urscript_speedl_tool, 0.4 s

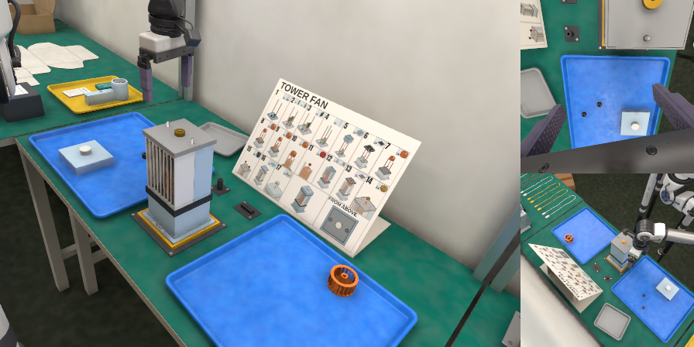R -164 322 777, 0 100 2, -51 2 -86, 110. Base. Camera 607, 7 56 83, 99 -13 0

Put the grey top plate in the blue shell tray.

speedl(in_tool([0.180, 0.128, -0.001, -0.01, 0.00, 0.52]), a=5)
rq_move(0)
set_base([0.000, 0.000, 0.000])
